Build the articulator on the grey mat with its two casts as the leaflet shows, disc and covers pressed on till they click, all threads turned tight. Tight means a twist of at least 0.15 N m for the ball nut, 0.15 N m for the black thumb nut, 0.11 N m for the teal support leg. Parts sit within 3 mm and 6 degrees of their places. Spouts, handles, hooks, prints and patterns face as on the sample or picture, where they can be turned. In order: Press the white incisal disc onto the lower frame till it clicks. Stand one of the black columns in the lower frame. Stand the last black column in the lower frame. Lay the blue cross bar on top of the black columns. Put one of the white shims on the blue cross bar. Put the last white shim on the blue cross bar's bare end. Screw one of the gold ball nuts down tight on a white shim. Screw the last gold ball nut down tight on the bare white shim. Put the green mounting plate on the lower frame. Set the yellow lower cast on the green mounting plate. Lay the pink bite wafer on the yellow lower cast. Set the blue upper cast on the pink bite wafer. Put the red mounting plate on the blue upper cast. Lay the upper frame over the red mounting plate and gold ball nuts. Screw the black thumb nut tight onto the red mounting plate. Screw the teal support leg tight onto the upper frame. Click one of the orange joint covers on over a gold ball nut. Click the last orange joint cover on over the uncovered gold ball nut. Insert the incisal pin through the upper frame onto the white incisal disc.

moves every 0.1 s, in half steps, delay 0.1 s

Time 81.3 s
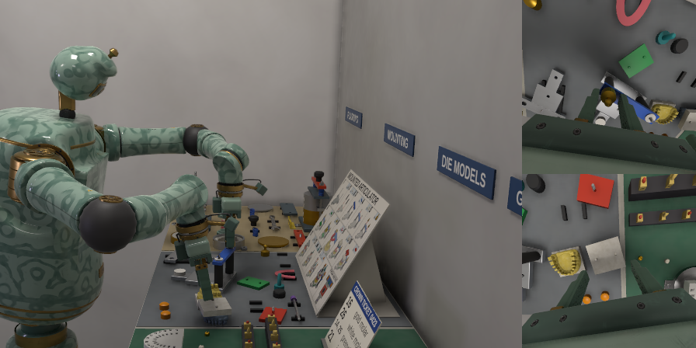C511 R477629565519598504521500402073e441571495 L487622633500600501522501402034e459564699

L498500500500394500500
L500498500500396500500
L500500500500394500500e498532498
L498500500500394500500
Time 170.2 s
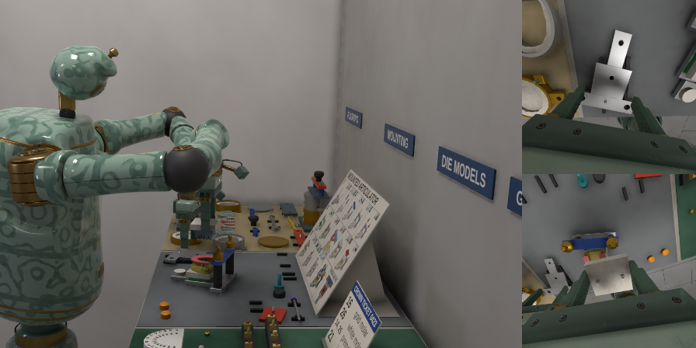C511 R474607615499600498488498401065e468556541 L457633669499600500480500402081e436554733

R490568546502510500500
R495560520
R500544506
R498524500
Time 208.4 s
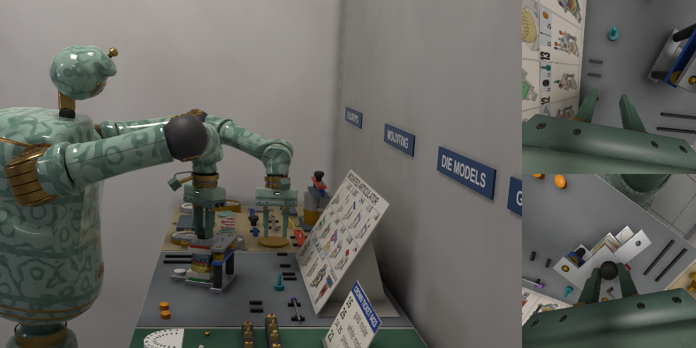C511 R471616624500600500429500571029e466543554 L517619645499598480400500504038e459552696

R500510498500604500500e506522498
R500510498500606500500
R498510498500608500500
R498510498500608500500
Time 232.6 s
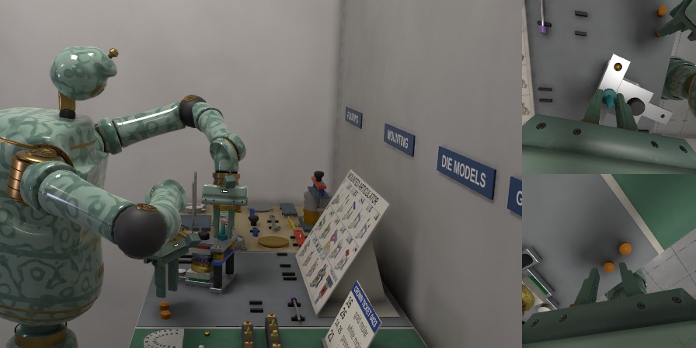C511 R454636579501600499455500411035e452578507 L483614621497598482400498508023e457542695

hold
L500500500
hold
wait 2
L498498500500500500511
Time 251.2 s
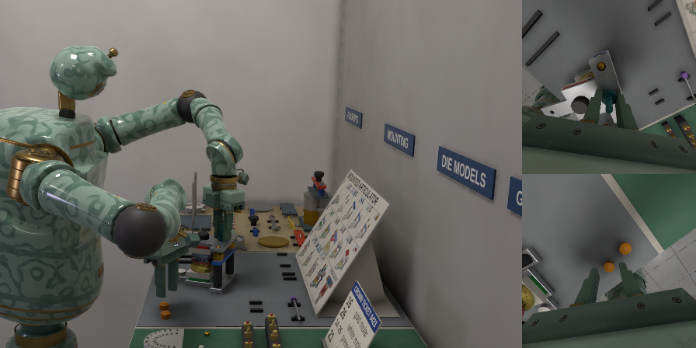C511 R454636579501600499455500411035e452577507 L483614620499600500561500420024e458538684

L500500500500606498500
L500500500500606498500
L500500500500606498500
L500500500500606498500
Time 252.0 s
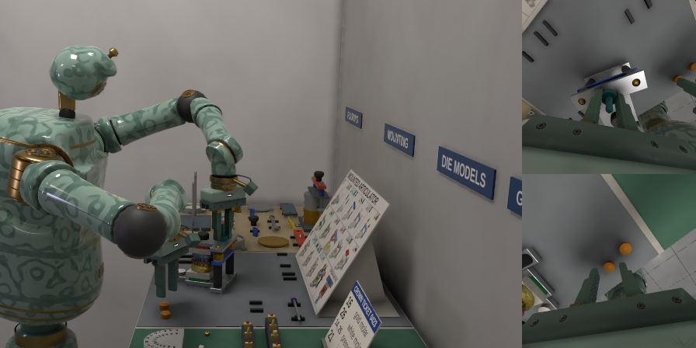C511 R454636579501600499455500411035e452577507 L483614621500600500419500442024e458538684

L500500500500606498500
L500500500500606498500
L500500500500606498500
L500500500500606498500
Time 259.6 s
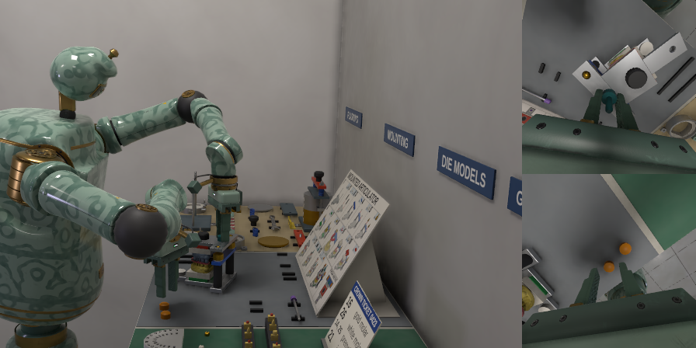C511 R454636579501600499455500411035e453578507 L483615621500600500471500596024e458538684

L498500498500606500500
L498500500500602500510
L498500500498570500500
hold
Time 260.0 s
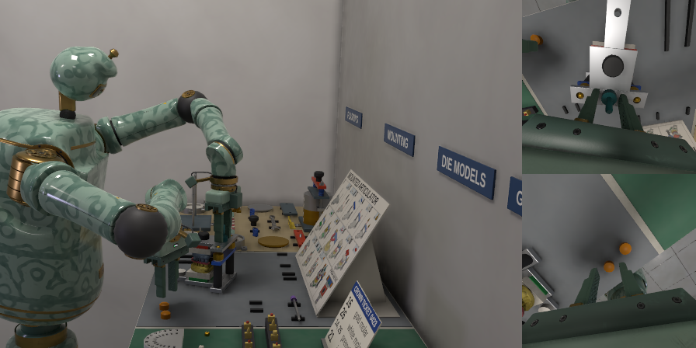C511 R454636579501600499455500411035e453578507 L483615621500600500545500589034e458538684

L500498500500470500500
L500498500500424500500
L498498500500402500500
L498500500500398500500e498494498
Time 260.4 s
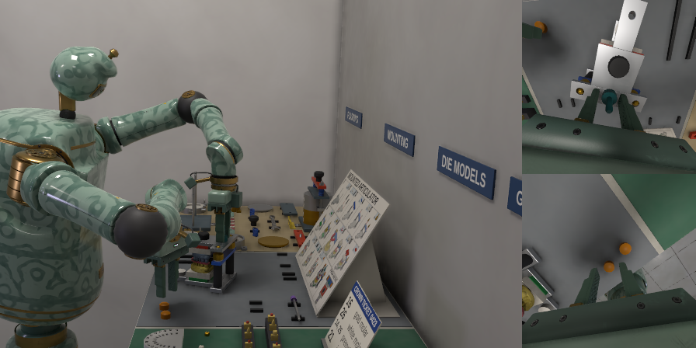C511 R454636579501600499455500411035e453578507 L483615620500600500515500599034e458538685

L498500500500398500500
L500498500500398500500
L500498500500398500500
L500498500500398500500
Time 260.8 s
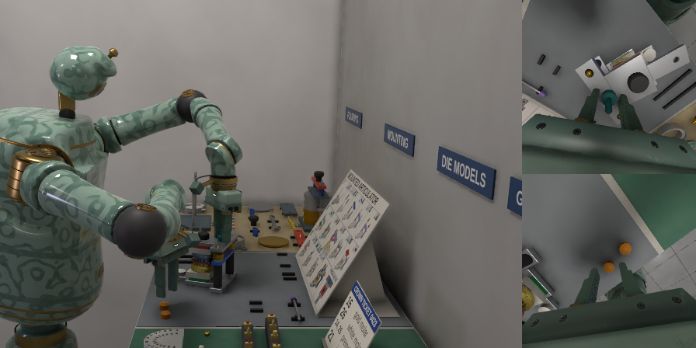C511 R454636579501600499455500411035e452578507 L483615620500600500442500581034e458537684

L498500500500398500500
L498500500500400500500
L498498500500400500500
L500498500500398500500
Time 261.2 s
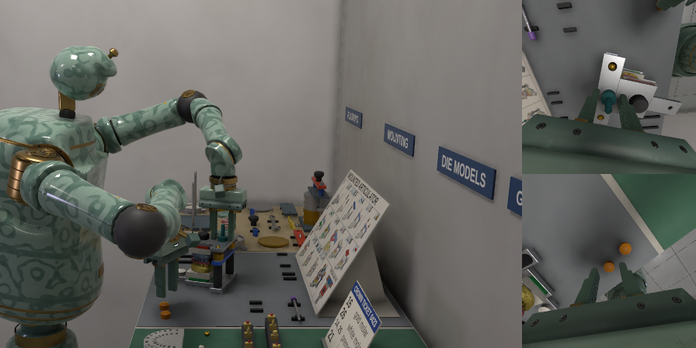C511 R454636579501600499455500411035e452578507 L483615620500600500402500518034e458538684

L500500502500398500500e498494496
L498500502500398500500
L498498500500398500500
L500498500500398500500
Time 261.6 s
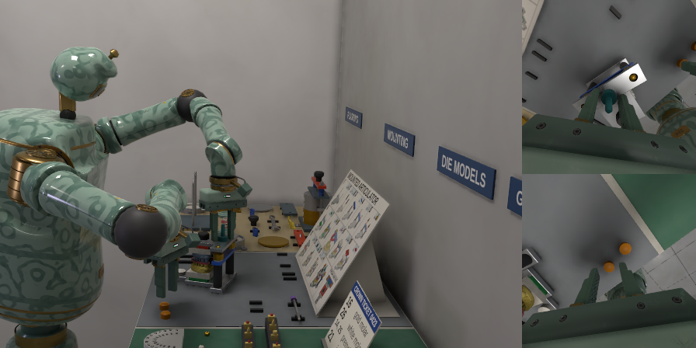C511 R454636579500600499455500411035e453578507 L483615621500600500417500444034e457537684

L500500500500400500500
L498500500500400500500
L498498500500398500500
L498498500500398500500
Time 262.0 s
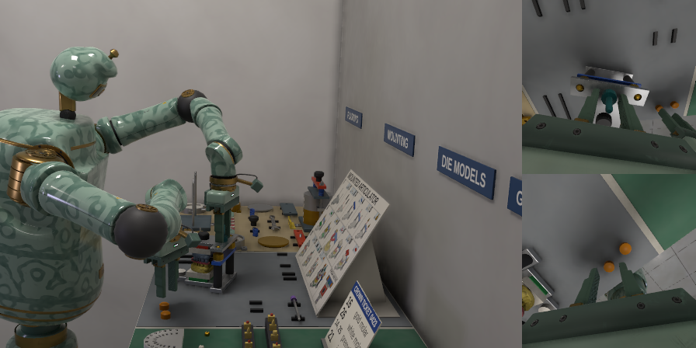C511 R454636579501600499455500411035e453578507 L483615621500600500479500402034e458537684

L500500500500398500500
L500500500500402500500
L500498500500434500500
L498498500500472500500
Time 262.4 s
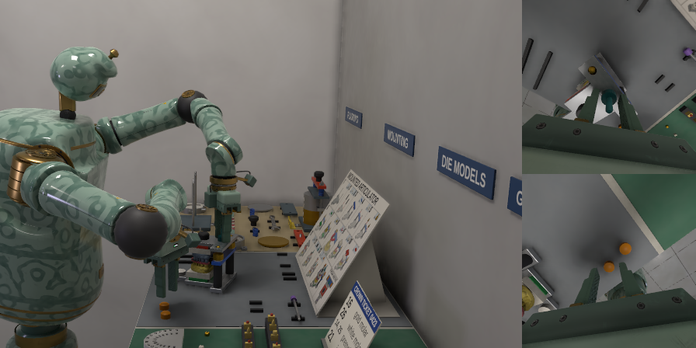C511 R454636579501600499455500411035e453578507 L483615621500600500549500413034e458538684

hold
hold
L500500500500502500479
hold
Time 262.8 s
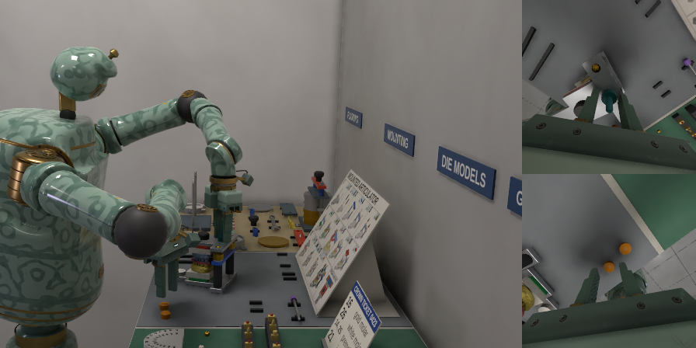C511 R454636579501600499455500411035e453578507 L483615620500600500554500416034e458538684

hold
hold
L498498500500502500500
L498500500500532500500
L498500500500572500500
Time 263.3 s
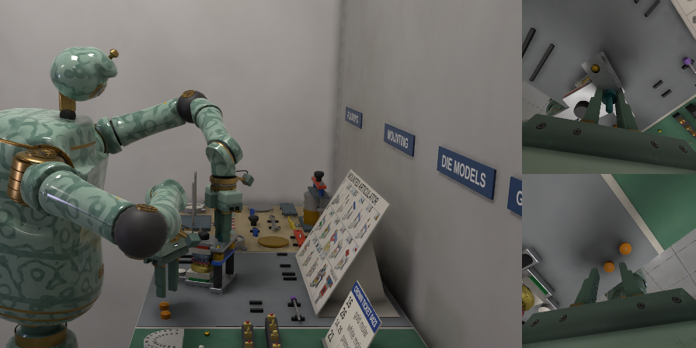C511 R454636579501600499455500411035e453578507 L483615620500600500551500414024e458538684

L498500500500592500500
L500500500500594500500
L500500500500596498500
L500500500500596498500
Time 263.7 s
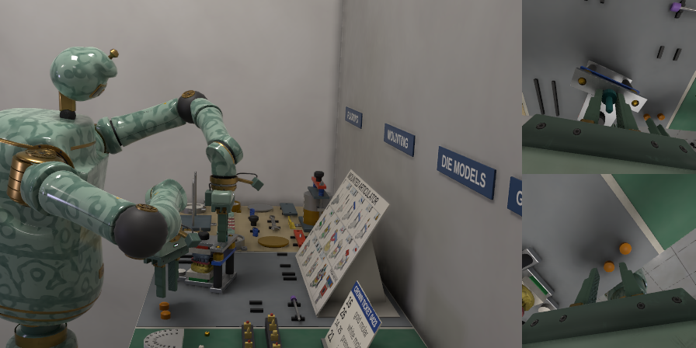C511 R454636579501600499455500411035e453578507 L483615621499600500486500401024e458538684

L500500500500596498500
L500500500500596498500
L500500500500596498500
L500500500500596498500
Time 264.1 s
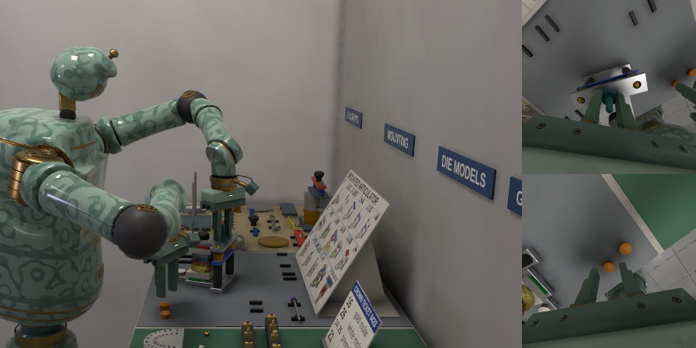C511 R454636579501600499455500411035e453578507 L483615621500600500423500436024e458538685

L500500500500596498500
L500500500500594498500
L500502500500574498500
L500502500500548498500
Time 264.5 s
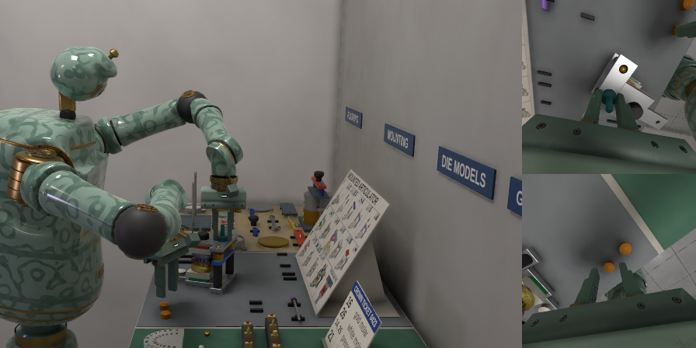C511 R454636579501600499455500411035e453578507 L483615621499600500400499500024e458538685

L500500500500532498500
L498500500500528498500
L498500500500528498500
L500502500500528498500
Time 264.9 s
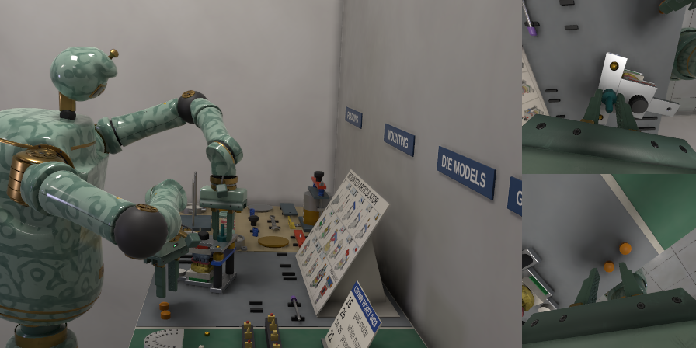C511 R454636579501600499455500411035e453578507 L483615621500600500403500526024e458538685

L500502500500528498500
L498500500500528498500
L498500500500528498500
L500500500500528500500
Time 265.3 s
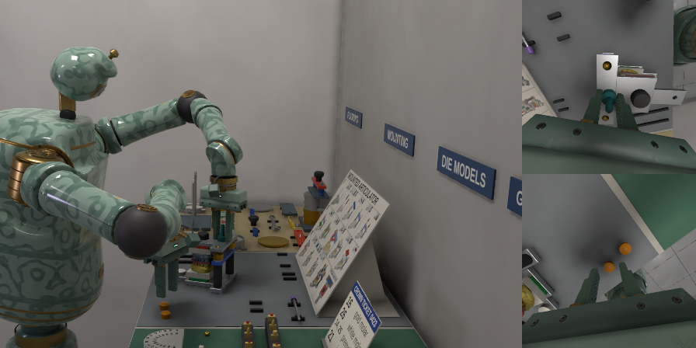C511 R454636579501600499455500411035e453578507 L483615621500600500411500546024e458538685

L500502500500528500500
L498500500500528498500
L498500500500528498500
L498500500500528498500
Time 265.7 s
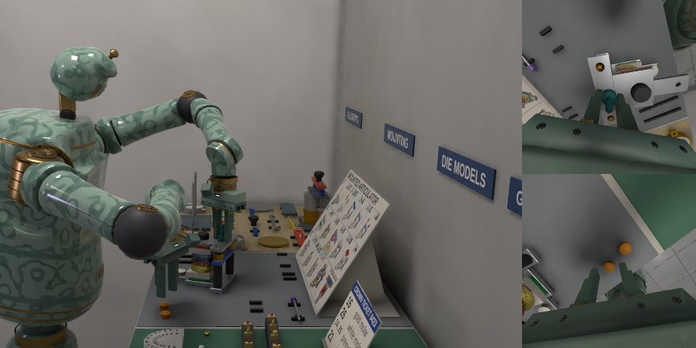C511 R454636579501600499455500411035e453578507 L483615621500600500423500564024e458538684

L498500500500528498500
L498500500500528500500
L500500500500528500500
L498500500500528500500
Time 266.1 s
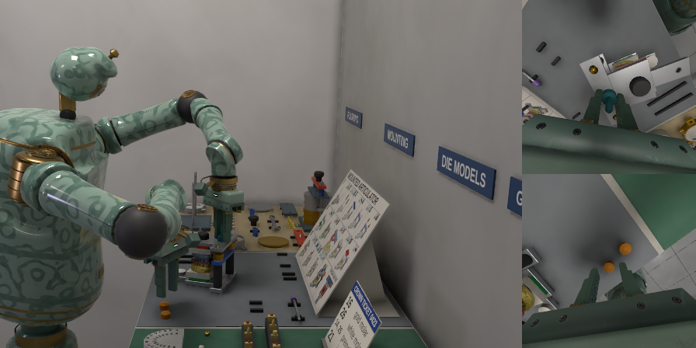C511 R454636579501600499455500411035e453578507 L483615621500600500438499579024e458538684

L498500500500528498500
L498500500500528498500
L498500500500522500500
L498500500498514500500
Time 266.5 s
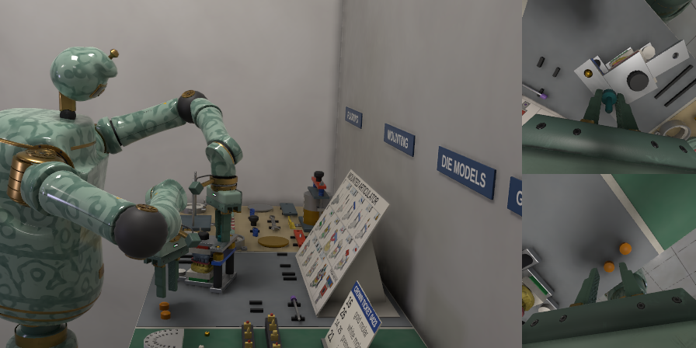C511 R454636579501600499455500411035e453578507 L483615621500600501456500590024e458538684

L498500500500510500500
L498500500500510500500
L498498500500498500500
hold
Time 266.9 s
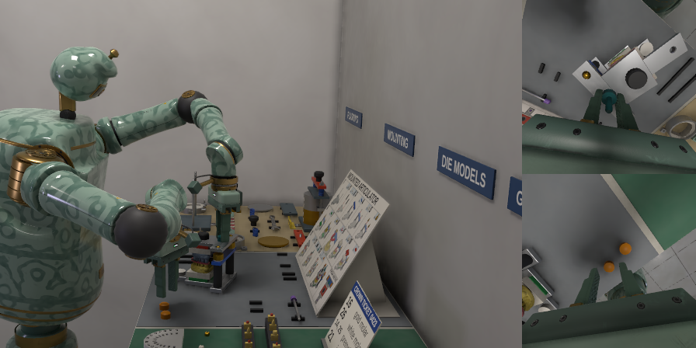C511 R454636579501600499455500411035e453578507 L483615621500600500461500592024e458538684

hold
hold
hold
L498498500500498500510
L498498500500498500509
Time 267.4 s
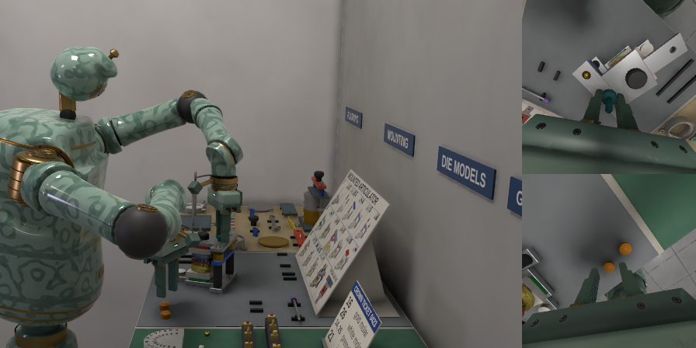C511 R454636579501600499455500411035e453578507 L483615621500600501460499592026e458538684

hold
hold
R498502502500502500500 L500496500
R492512506500508500500 L500480500
R486522510502512500500 L500462502
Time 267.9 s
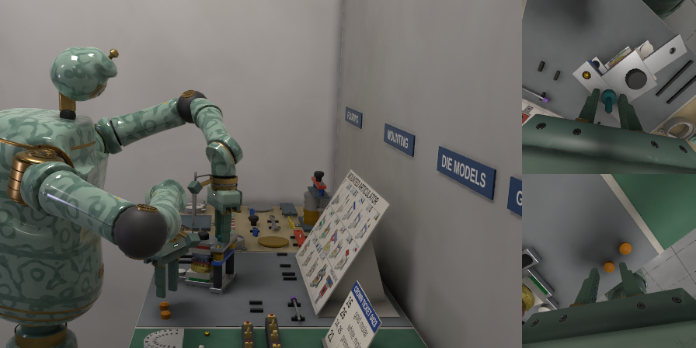C511 R454636579501600499455500411035e453578507 L483615621500600501459499591033e458538684

R488532508 L500448502
R494536504500502500500 L492444502500508500491
R498530500 L470452507498530500500
R500518500500500500475 L444468514498552500481
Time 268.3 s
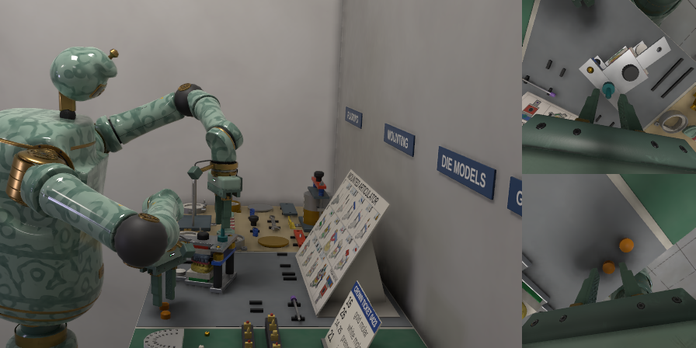C511 R452643581500600500450500413035e452583509 L482605621500600500461500592033e455532685

R500508500 L421492521500566498500
L409518525500570498493
L411540523500568500500
L421552519500562502495
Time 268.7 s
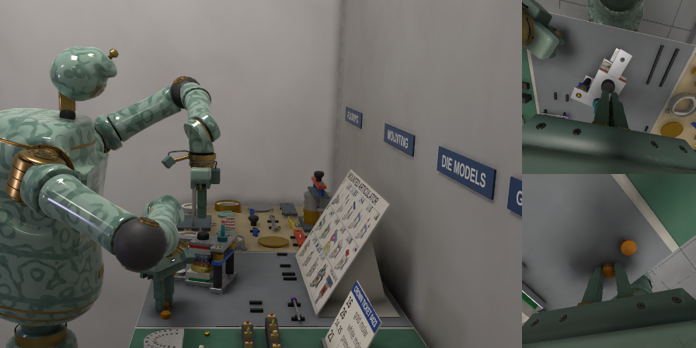C511 R452645581500600500450500413021e452584509 L467603625501600500506500600003e452529694

L442544514500548502500
L462528509500532500500
L480514503500516500500
L492504502
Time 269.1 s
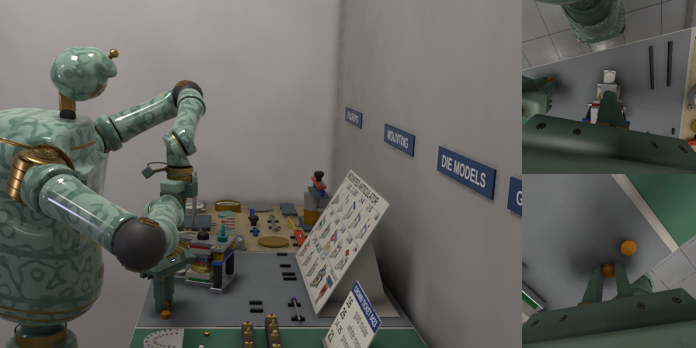C511 R452645581500600500450500413021e452584509 L454612629501600499541500591000e452532697

hold
hold
R500482502
R502462504500498500500
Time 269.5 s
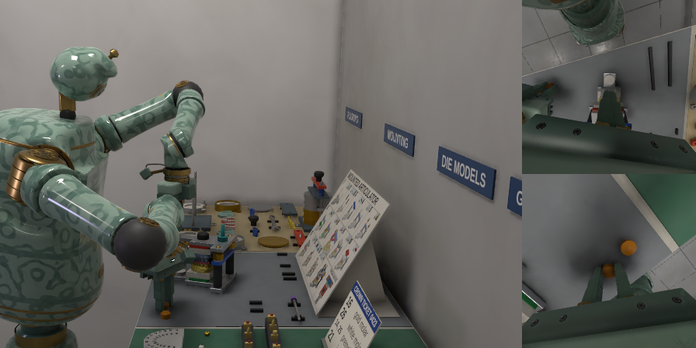C511 R452645581500600500450500413021e452584509 L453612629500600499543500590000e452532697

R508436510500496500500
R516416515500494500500
R519406519500494500500
R519402521500494500500
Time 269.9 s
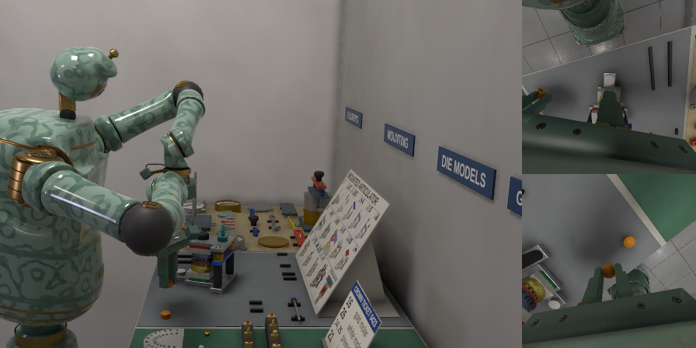C511 R454630583501600500453500412021e455577510 L453612629500600499543500590000e452532697

R519402521500492500500
R523404523500492500500
R535416531500492502500
R547432544500492500500
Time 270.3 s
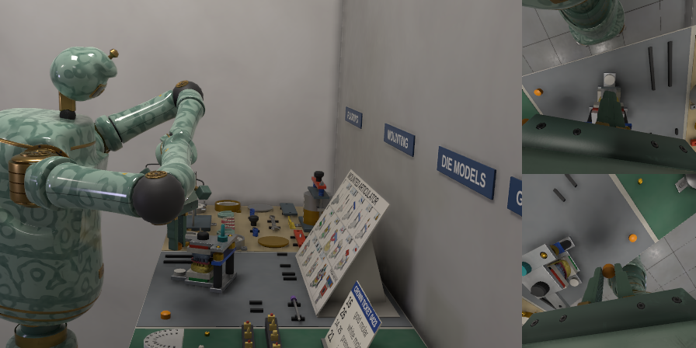C511 R460609588501600500457500409021e459564515 L453612629500600500543500590000e452532697

R560466556500492500500
R570502562500494500500
R568532560500494498500
R558550552500494498500
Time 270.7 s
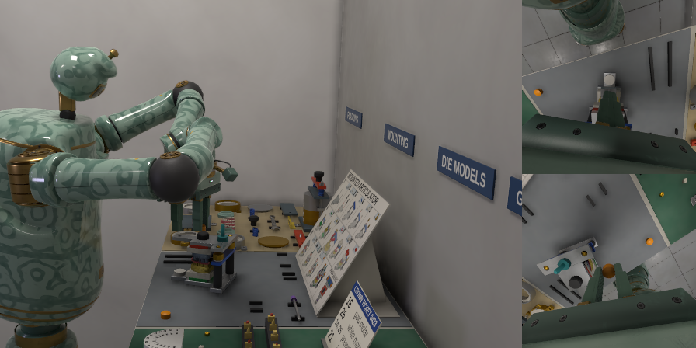C511 R473604600499600499463499407021e464558527 L453612629500600500543500590000e452532697

R541546537502494498500
R525532523
R512518510
R504508504
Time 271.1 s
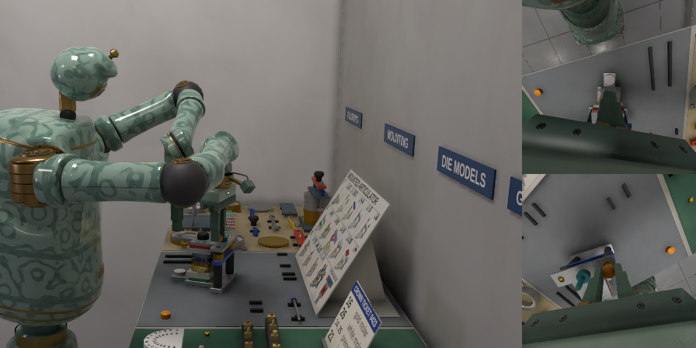C511 R481613607500600500466500406021e468562536 L453612629500600499543500590000e452532697

hold
R500500500
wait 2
R498506500500498500500 L502506498
R498510502 L504512498
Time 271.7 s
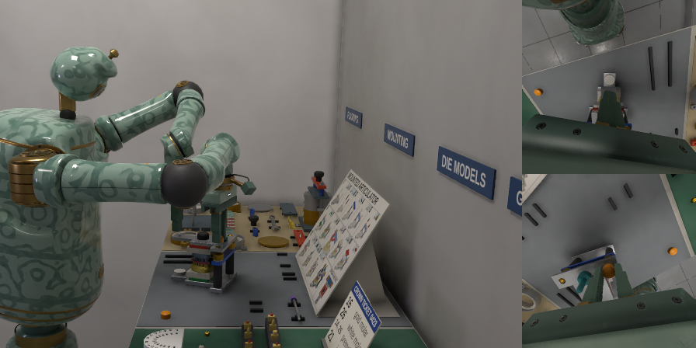C511 R482613608500600500466500406021e468562537 L453612629500600499543500590000e452532697

R498512500498498500500 L504514498
R498510500 L502510498
R498508500 L500508500
R498508500 L498506500
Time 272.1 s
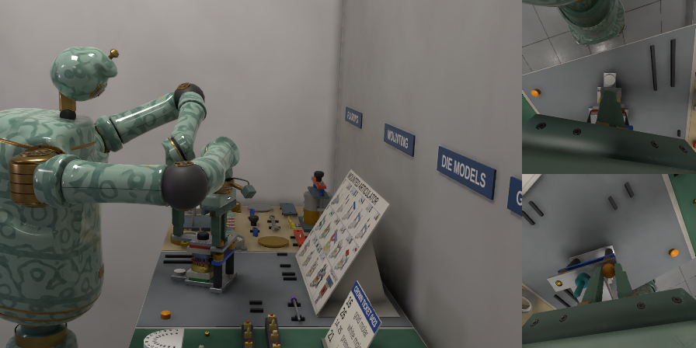C511 R481616608500600499467499406021e468564537 L454615628500600499543500590000e454534696

R500508500 L498506500
R500510500
R500512500 L498510500
R498514500
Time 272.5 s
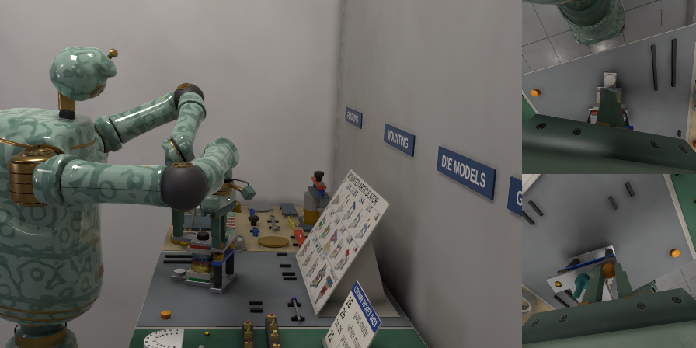C511 R481616608501600499467499406021e468564537 L454615628501600499543500590000e454534696

R498516500 L498514502
R500518500
R500518500500500502500
hold
hold
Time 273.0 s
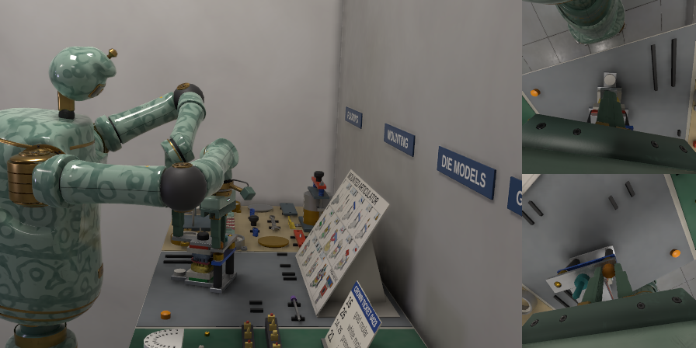C511 R481617608501600500467500406021e468564537 L454616628501600500543500590000e454534696

R500512500 L498512502
R500506500 L498508502
R500502500 L498504502
R500498500500500500510 L498500500
hold
